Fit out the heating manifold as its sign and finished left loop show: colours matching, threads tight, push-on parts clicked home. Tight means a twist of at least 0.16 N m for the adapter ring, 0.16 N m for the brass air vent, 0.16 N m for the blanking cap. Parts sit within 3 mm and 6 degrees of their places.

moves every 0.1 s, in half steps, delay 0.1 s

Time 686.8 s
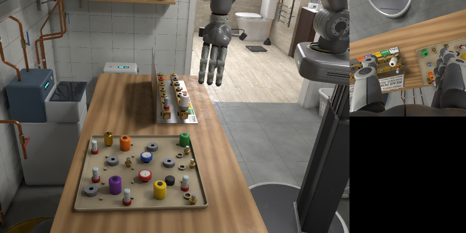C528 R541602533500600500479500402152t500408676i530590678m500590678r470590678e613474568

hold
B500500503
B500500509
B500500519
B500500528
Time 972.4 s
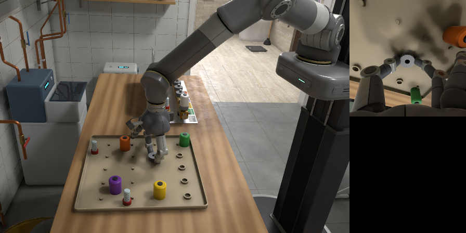C528 R492663482499600501453498588033t500470675i530619662m500526677r470618662e565527473

R501478504500502500500i500492506r500492505
R507462515500512500500i500492505r500492505
R516450531500522500500i500492505r500492505
R526448553500530500500i500492505r500492505
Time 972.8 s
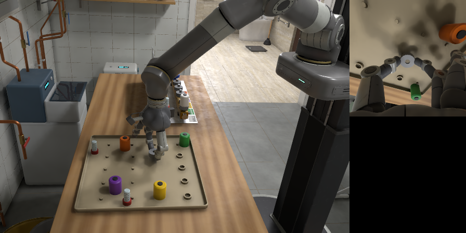C528 R492658484499600501456498590033t500471675i530610669m500526678r470608669e566523473

R531450570500536500500i500492504m500482494r500492505e521458508
R534454578501538498500r500492504e518460511
R536458579501536498500e513462517
R535462581499536498500i500495502r500496502e512462519
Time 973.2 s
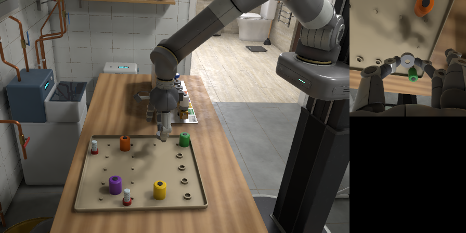C528 R499647498499600502481498598033t500470675i530600674m500526678r470599675e571513476

R537464583500536500500
R537464583502536499500
R535464583501536498500
R534464584499536498500
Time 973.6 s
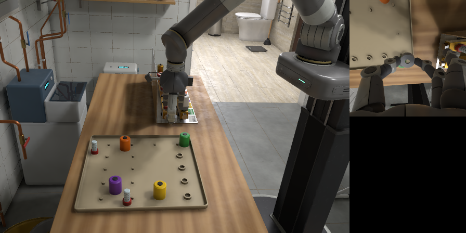C528 R507638516499600502508498600033t500470675i530595676m500526678r470595676e574505480

R534466586500536500500
R534468586502536499500
R530468587501538498500
R525472589501538498500
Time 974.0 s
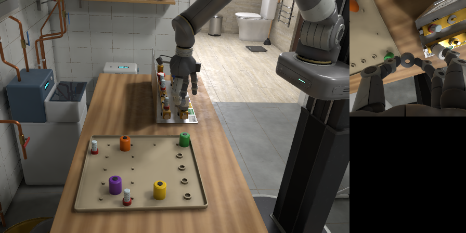C528 R514631535500600501535499593033t500470675i530595676m500526678r470595676e574499487

R519476590499536498500
R514482594500536500500
R506490596502536499500
R498506592502536499500
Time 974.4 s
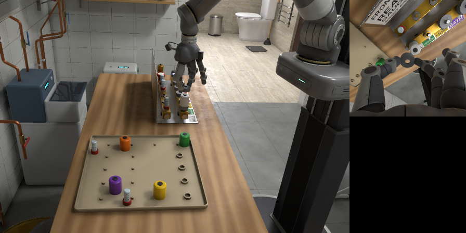C528 R519625555501600501561499580033t500470675i530595676m500526678r470595676e570497494

R493522588502536499500
R493546567500534500500
R494562543500530500500e448560520
R498560521500524500500
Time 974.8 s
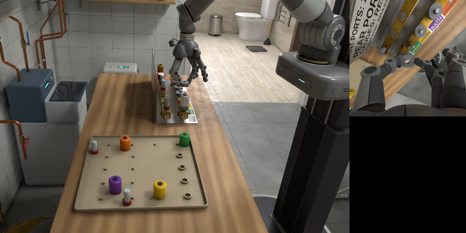C528 R518630573502600501580498560033t500470675i530595676m500526678r470595676e559505503

R499544504502516501500
R502522499502508501500
hold
R500500500
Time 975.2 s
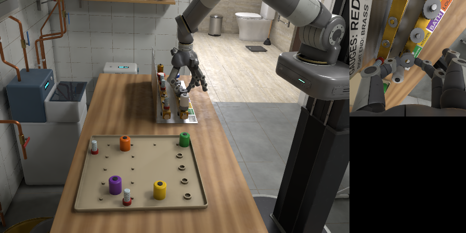C528 R517640576502600501587498549033t500470675i530595676m500526678r470595676e553514503

hold
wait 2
R500502500
R499506498
R499510498
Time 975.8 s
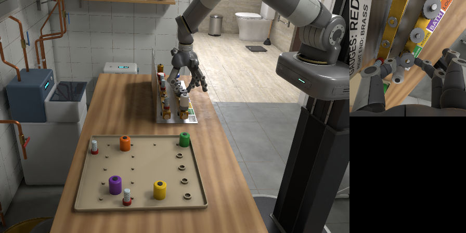C528 R517640576502600501587498549033t500470675i530595676m500526678r470595676e553514503

R499512498
R500512500
R500510500
R500510500
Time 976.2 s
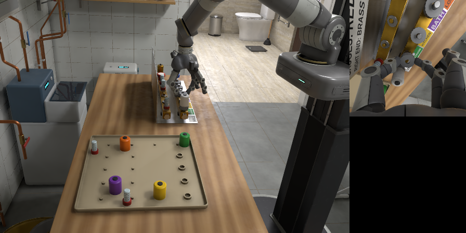C528 R517643575502600501587498549033t500470675i530595676m500526678r470595676e552515503

R500510500
R500510500
R500510500
R500512500
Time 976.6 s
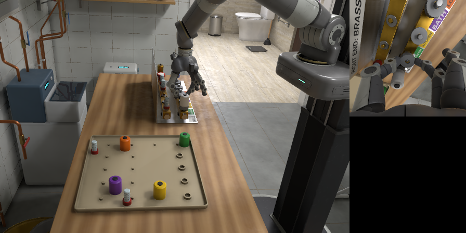C528 R517645575502600501587498549033t500470675i530595676m500526678r470595676e551517504

R500512500
R500512500
R500510500
R500508500500510500500
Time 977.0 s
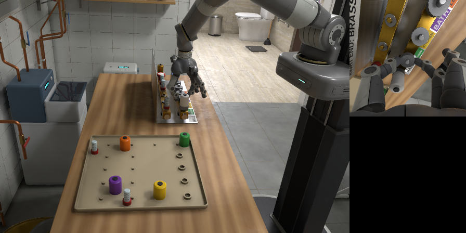C528 R517648575502600501587498549033t500470675i530595676m500526678r470595676e550518504

R500504500500524500500
R499500498500534500500
R499502498500536500500
R499502498500536500500
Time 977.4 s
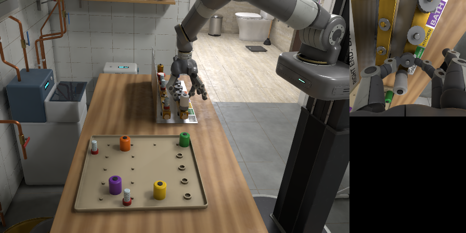C528 R517649576502600501595498532033t500471675i530595676m500526678r470595676e549521503

R499500498500536500500
R499502498500528500500
R499502498498514501500
hold
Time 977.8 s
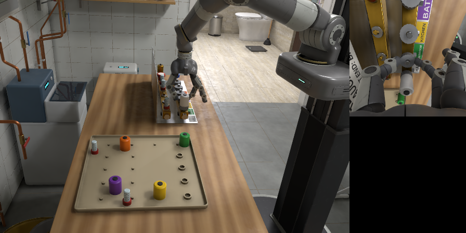C528 R517649576502600500600498509033t500471675i530595676m500526678r470595676e549524501

R499500498500500500500
hold
hold
R492504521500484500500t500505499m500491498
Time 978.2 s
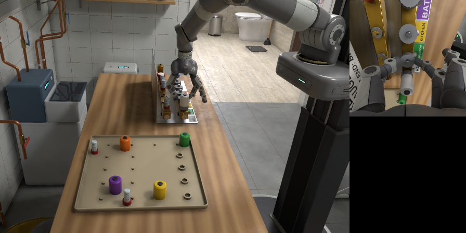C528 R517649576502600500600498509033t500471675i530595676m500526678r470595676e549524501

R482508539500468500500t500501500m500499500
R470506532500462500500t500498500m500501500
R468502499500464500500
R497498449501478502500i500505497m500503500r500505497
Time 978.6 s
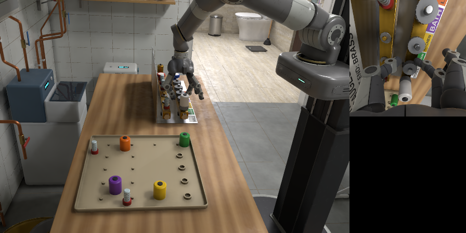C528 R513650581502600500595498530033t500471675i530595676m500527678r470595676e547524507

R530498418e533482436
R549500441m500492498e529480450
R552500499m500489498e511482495
R522500560i500509496m500496499r500510495e485496540
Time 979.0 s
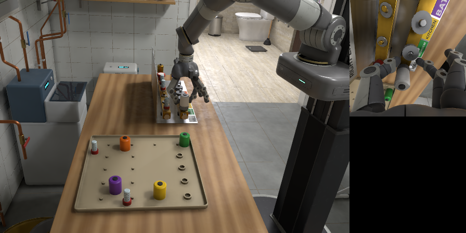C528 R519649569501600501593499537038t500469675i530599673m500530678r470600674e551521499

R482500585i500516491m500499500r500514492e469516564
R455502559i500515491m500501500r500514491
R451502504t500508499r500509493
R481498443i500507495r500508494
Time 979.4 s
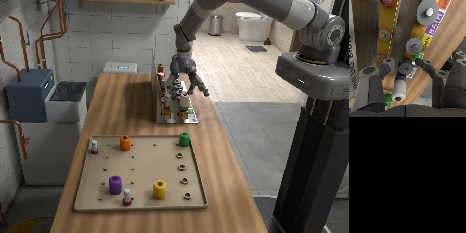C528 R514650581502600500593499536038t500467676i530615665m500528678r470614666e547522508

R521500416t500501500i500506495r500507494
R547502440i500505496m500493499r500506496
R551500497m500490499
R522500558i500502498m500497500r500502499
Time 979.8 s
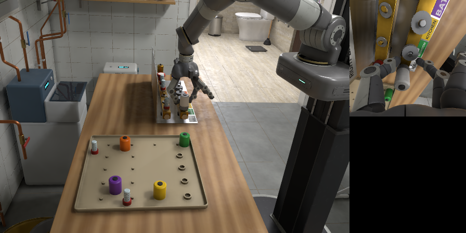C528 R520650570501600501593499536038t500469676i530622660m500531678r470623659e551520499

R482500585i500502498r500501499
R456500561
R451502504t500508499m500501500
R478498442t500503499
